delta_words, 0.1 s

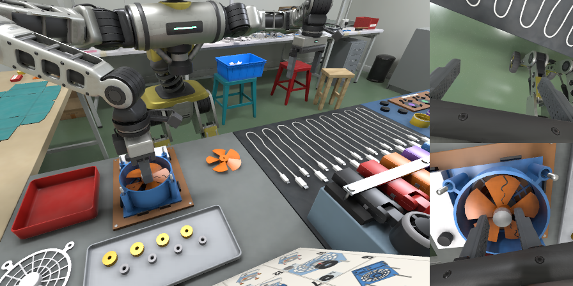R -164 354 355, -1 100 0, 45 0 -89, 36. L 319 251 763, 0 100 0, -88 0 -47, 110. Base. Camera 1223, 0 60 80, 100 0 0

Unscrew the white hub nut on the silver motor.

R right 0 ccw 3 close 36 L right 0 B500500500
